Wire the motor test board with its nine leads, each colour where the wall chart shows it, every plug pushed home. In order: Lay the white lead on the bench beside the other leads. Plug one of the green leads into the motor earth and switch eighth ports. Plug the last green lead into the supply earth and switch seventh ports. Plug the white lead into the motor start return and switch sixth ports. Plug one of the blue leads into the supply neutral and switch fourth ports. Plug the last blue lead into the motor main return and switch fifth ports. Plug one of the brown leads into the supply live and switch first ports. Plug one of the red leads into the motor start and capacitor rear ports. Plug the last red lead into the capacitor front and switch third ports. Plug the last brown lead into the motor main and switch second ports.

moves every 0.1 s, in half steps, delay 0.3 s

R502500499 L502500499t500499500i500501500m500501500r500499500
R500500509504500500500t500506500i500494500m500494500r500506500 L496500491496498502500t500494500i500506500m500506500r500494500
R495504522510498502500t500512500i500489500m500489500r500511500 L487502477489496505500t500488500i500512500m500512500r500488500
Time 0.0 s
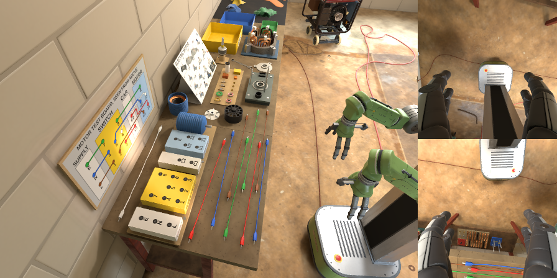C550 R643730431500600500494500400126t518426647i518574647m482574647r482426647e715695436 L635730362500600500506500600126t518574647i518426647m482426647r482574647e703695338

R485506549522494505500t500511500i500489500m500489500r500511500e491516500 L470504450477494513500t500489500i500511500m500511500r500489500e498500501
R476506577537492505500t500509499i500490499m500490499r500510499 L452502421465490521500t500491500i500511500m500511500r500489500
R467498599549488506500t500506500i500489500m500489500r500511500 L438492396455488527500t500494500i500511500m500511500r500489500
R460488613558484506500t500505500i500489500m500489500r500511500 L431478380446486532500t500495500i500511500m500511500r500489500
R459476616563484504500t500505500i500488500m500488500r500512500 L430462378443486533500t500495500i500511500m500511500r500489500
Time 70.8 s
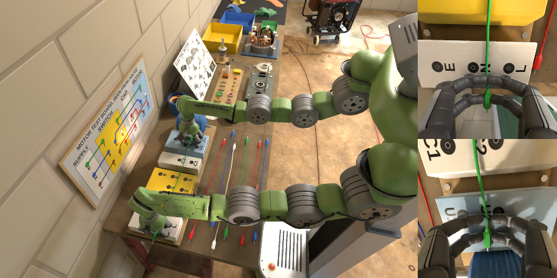C550 R474747449501600500404500530012t518486631i518514631m482515631r482485631e550677434 L447746337500600500597500475000t519504629i518494631m482488629r482512629e525678330

hold
Rt500503500i500497500m500497500
Rt500505500i500495500m500495500r500501500
Ri500495500m500499500
Rt500504500i500495500r500501500
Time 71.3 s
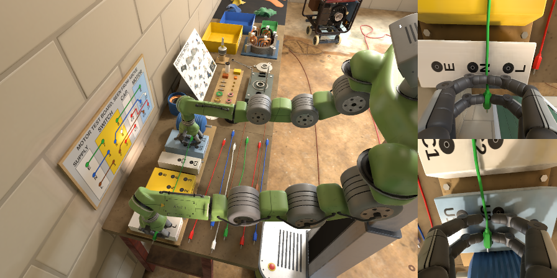C550 R474747449500600501405500530011t518487631i518514631m482514631r482485631e550677434 L447746337500600500597500475000t519504629i518494631m482488629r482512629e525677330

Rt500503500i500495500
R506506499t500503500i500495500
Rt500503500i500495500
Rt500504500i500495500
Rt500504497i500492495m500492496r500508496
Rt500514489i500478483m500477485r500523485
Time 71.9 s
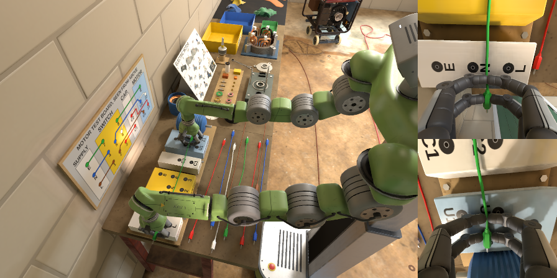C550 R474747449500600500405500530000t518492631i518508631m482514631r482485631e550676434 L447746337500600500597500475000t519504629i518494631m482488629r482512629e525677330

Rt500522480i500468469m500467471r500533472
Rt500522480i500467467m500466469r500534469
Rt501521482i500469470m500467471r500533472
Rt501520484i500471473m500468475r500532475
Rt501520483i500470472m500468474
Ri500469470m500467472r500533473
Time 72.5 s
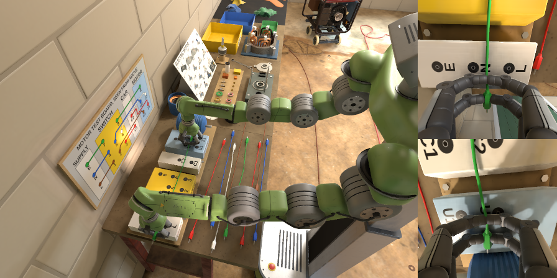C550 R474747449500600501404500530000t518495628i518504628m482511628r482488628e550677434 L447746337500600500597500476000t519504629i518494631m482488629r482512629e525678330

Rt499521481i500469469r500533472
Rt499521482
hold
hold
hold
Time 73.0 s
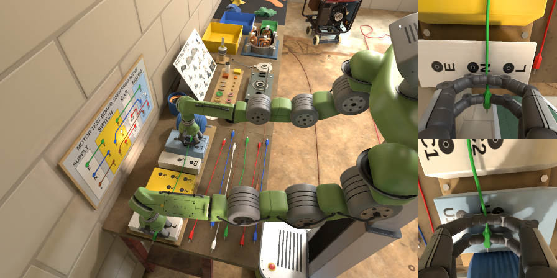C550 R474747449500600501404500530000t518495628i518504628m482511628r482488628e550677434 L447746337500600500597500475000t519504629i518494631m482488629r482512629e525678330

hold
R506502499 L505492502
R506496499498500501500 L505484502
R506484499497502504500e501498502 L504470503503498501500e497498499
R504474498495504509500e512510503 L504458503507494501500e499494494
R504468498492506517500t499521481m500467471e529532504 L504448505518490500500e498488486
R504470498486510526500 L503442505528484503500
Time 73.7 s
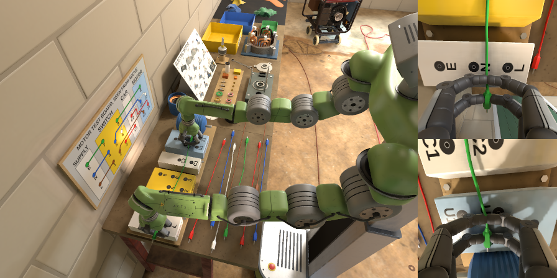C550 R474746449500600500405500530000t519495629i518504629m482511629r482488628e551677434 L447742337500600501597501476000t519504629i518494631m482488629r482512629e525678330

R504476500481510535500 L501446506534478502500
R504480500475508540500t501521482 L500458509539474499500
R504484500469504543500 L498470514544472499500
R504484503467502542500 L497482517546468499500
R504482505461502540500 L499488521544466499500
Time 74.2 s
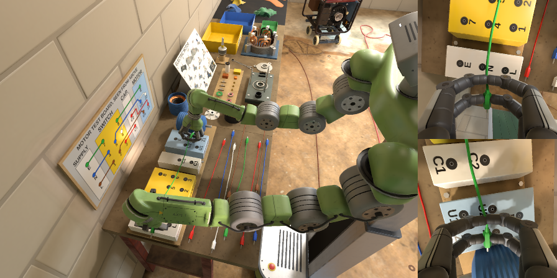C550 R473739449472595487410479539000t517495628i518504628m482511629r482488628e565691436 L446729340496596527600506494000t519504629i518494631m482488629r482512629e526676323

R504478505459504539500 L501492526544464499500
R504478505457510536500 L505496529544464504500
R504478505456514534500 L504496533541464507500
R504476503459520530500 L506498537540466510500
R503476501463526526500 L508500540538468515500
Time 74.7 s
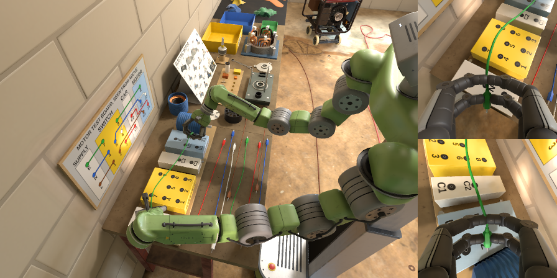C550 R473733449440569460424464554000t518495629i518504629m482511629r482488628e580703441 L445725347482578560596501528000t519504629i518494631m482488629r482512629e533685317

R500476500468530521500 L510502540535470519500
R499478498471530518500 L510502541532474521500
R496484495474530516500 L508502540530478521500
R493492494481530516500 L508502540528482522500
R489500494484530514500 L510504540526484523500
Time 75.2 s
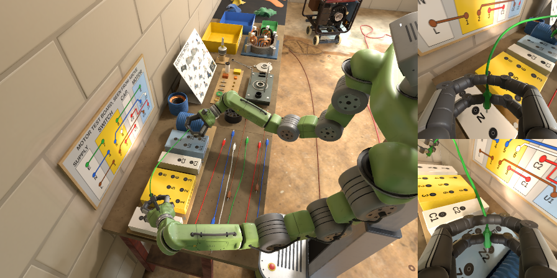C550 R472725449417538460448471580000t518495629i518504629m482511629r482488628e592711437 L446725358453550573584499555000t519504629i518494631m482488629r482512629e552703319

R487506495484530514500 L510504540524484522500
R483510497486528513500 L508504545522486523500
R481512502487528510500 L507502548521488521500
R475512507489528510500 L507506554518490520500
R469514510492528511500 L506508559517492517500
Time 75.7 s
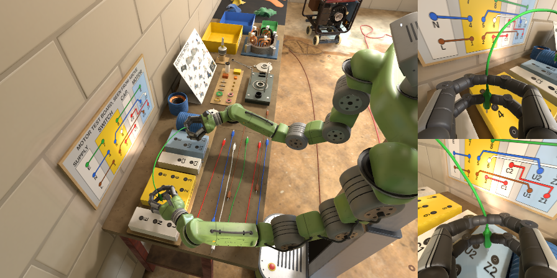C550 R468725448404522480475480595000t518495629i518504629m482511629r482488628e599717430 L447725369435521573574500567000t519504629i518494631m482488629r482512629e565714323

R464514512492528511500 L501508564512494512500
R464514512493526510500 L496508568509496509500
R468510513493526510500 L494508567505498506500
R473510513493528508500 L489510562502500504500
R480506509493526510500 L487510557
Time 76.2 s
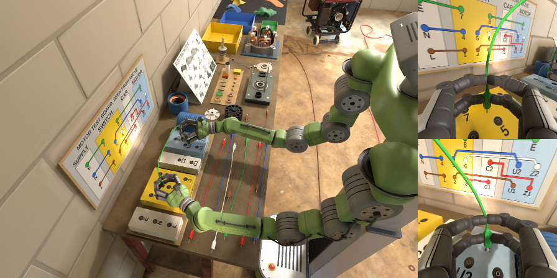C550 R459729452401512503502487599000t518495629i518504629m482511629r482488628e595717428 L447726386428502570570500572000t519504629i518494631m482488629r482512629e568718329

R487502506495526509500 L486510551
R495500503495526509500 L485508538
R500498500495526509500 L485506529
R501500502496524506500 L489504518
R501498502498520505500 L493502510
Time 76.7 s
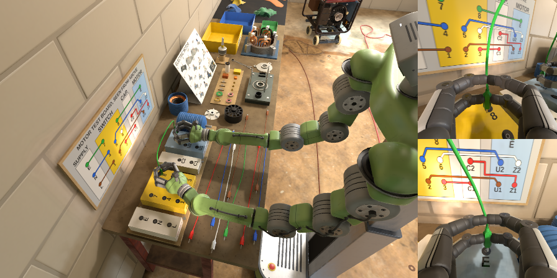C550 R453731455404504527527494596000t518495629i518504629m482511629r482488628e588709425 L442729401428501569569501572000t519504629i518494631m482488629r482512629e561716335

R501498502497512504500 L497500504
hold
R502498499500502500500
hold
hold
